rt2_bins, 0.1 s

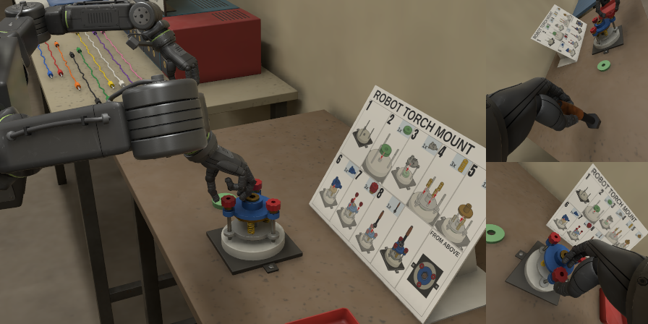R 475 -68 132, -1 1 -100, 100 2 -1, 36, tips 13 15 104, 20 63 105, 5 64 105, -8 34 55, -18 33 50. L 463 360 190, 0 0 -100, -76 65 0, 15, tips 13 -24 105, 18 -53 106, 4 -50 105, -10 -45 102, -23 -46 92. Base. Camera 260 -1041 715, 22 86 -46, 97 -25 -2

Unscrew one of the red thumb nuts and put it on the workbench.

0 128 128 127 128 128 94 140 128 128 128 128 128 128 128 128 128 128 128 128 128 128 128 128 128 128 128 128 128 255 128 128 128 128 128 128 128 128 128 128 128 128 128 128 128 128 128 128
